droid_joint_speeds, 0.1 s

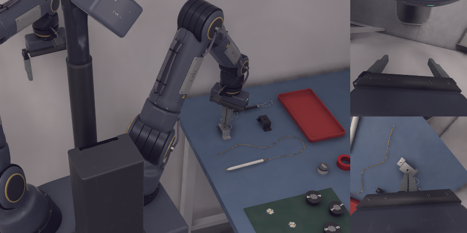R joints 44 10 -23 112 -6 40 -9, 197 -536 860, 0 0 -100, 80 60 0, 1. L joints -47 28 -2 84 -13 83 48, 375 -40 1080, 0 0 -100, 0 100 0, 110. Torso joints 472. Camera -965 281 2065, 67 -36 -65, -45 -89 4

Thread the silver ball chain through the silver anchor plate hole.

[0.00, 0.01, 0.00, 0.00, 0.00, 0.02, 0.00, 0.83, 0.00, 0.00, 0.00, 0.00, 0.00, 0.00, 0.00, 0.00, 0.000]
